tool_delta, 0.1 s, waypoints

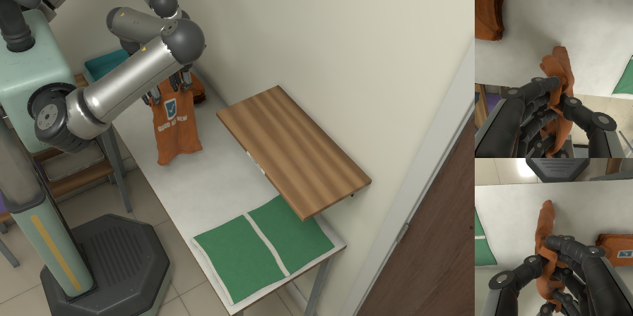R -260 1038 1072, 9 99 4, -56 1 83, 4, tips 0 -13 144, 23 -1 144, 0 9 147, -23 -2 146. L -173 1039 1131, -3 100 -5, 57 -2 -82, 3, tips 0 10 144, 23 -2 146, 0 -11 147, -23 1 144. Base. Camera 2130, 1 78 62, 100 -1 0

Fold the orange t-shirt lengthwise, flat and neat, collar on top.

R505439495500500500496t500511495i500498499m500491496r500496498 L493563496500500500497t500489495i500505497m500509496r500501499 B501500500
